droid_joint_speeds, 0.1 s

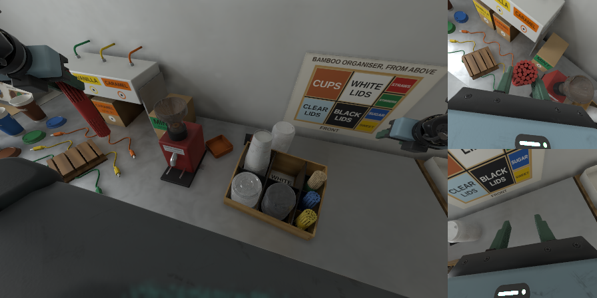R joints 69 50 -44 100 -138 80 42, 611 -357 239, 65 -9 -75, -13 -99 1, 50. L joints 134 96 -91 130 -109 93 56, 380 502 388, 59 30 -75, 46 -89 0, 36. Torso joints 491. Base. Head 17 49. Camera 123 23 592, 63 19 -75, 29 -96 0

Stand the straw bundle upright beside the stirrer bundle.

[0.00, 0.00, 0.00, 0.00, 0.00, 0.00, 0.00, 0.54, 0.16, -0.29, 0.37, 0.27, 0.54, 0.30, 0.25, 0.69, 0.000, 0.000, 0.000, 0.00, 0.00, 0.00]
